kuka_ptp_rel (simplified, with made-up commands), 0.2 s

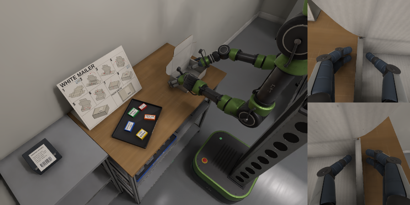R joints -6 -7 89 56 -47 50, 570 -109 33, 74 3 -67, 2 -100 -2, 33, tips 0 -26 146, 12 25 146, -12 25 147. L joints -7 -7 90 52 -46 54, 571 109 32, 73 0 -68, 0 -100 -1, 33, tips 0 26 146, 12 -24 146, -12 -25 146. Torso joints 750. Base. Camera 93 851 929, 40 -46 -79, -75 -66 1

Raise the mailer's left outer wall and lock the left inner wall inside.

R: PTP_REL {A1 0.49, A2 -2.67, A3 10.40, A4 -6.99, A5 -8.91, A6 12.17}
R: GRIP(33.6)
L: PTP_REL {A1 1.60, A2 -2.04, A3 9.80, A4 -5.72, A5 -10.73, A6 10.70}
L: GRIP(51.1)
L: SET_thumb({thumb_x 0.0, thumb_y 12.1, thumb_z -0.1})
L: SET_index({index_x 0.0, index_y -12.7, index_z -0.1})
L: SET_middle({middle_x 0.0, middle_y -13.6, middle_z 0.4})
